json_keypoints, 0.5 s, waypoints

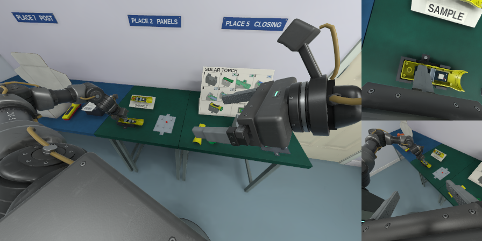R 322 82 1248, 12 81 -57, 99 -12 4, 110. L 437 664 845, 39 15 -91, 37 -93 0, 0. Camera 119 42 1424, 60 37 -71, 52 -85 0
{"right": {"points": [307.1, -15.7, 1316.2, 257.0, 89.7, 1245.6, 386.0, 74.3, 1250.7]}, "left": {"points": [390.4, 645.2, 954.6, 440.4, 654.3, 845.5, 433.0, 672.9, 845.5]}}

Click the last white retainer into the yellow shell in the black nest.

{"right": {"points": [307.1, -15.4, 1316.8, 257.0, 90.1, 1246.1, 386.0, 74.7, 1251.3]}, "left": {"points": [387.6, 643.8, 957.1, 439.8, 646.3, 847.8, 427.3, 677.9, 847.8]}}
